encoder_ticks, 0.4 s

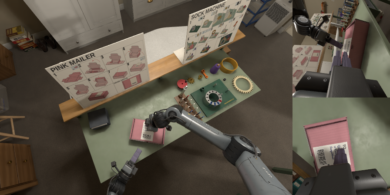R joints 30 23 -67 86 -55 -39 39, 374 -10 89, 5 31 -95, 99 -16 0, 0. L joints -15 27 -76 80 53 27 -63, 218 43 107, 84 -53 -10, -11 2 -99, 9. Torso joints 716. Base. Head 0 68. Camera 217 0 944, 37 0 -93, 0 -100 0
2394,2308,1287,3023,1418,1607,2493,0,1873,2356,1187,2955,2652,2354,1336,9,716,0,0,2048,2048,2822

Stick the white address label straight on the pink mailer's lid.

2360,2320,1268,3061,1451,1581,2492,0,1834,2428,1176,3040,2682,2360,1321,54,716,0,0,2048,2049,2822
